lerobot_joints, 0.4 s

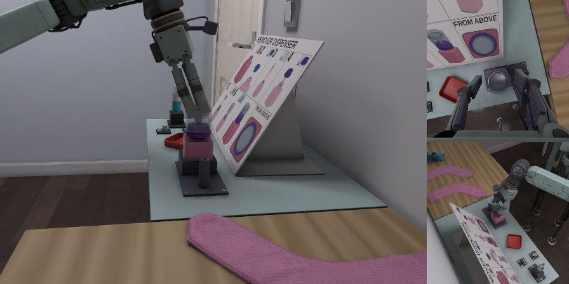R joints -37 108 72 119 82 81 -47, 642 -236 147, 29 -24 -93, -64 -77 0, 64. Torso joints 584. Camera 233 -787 293, 60 73 -31, 78 -62 4
{"j1.pos": -36.8, "j2.pos": 107.9, "j3.pos": 72.3, "j4.pos": 119.1, "j5.pos": 81.6, "j6.pos": 81.0, "j7.pos": -47.5, "grip.pos": 53, "t1.pos": 583.9}

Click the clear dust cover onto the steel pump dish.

{"j1.pos": -30.0, "j2.pos": 111.5, "j3.pos": 73.6, "j4.pos": 107.0, "j5.pos": 70.7, "j6.pos": 91.2, "j7.pos": -42.0, "grip.pos": 53, "t1.pos": 583.9}
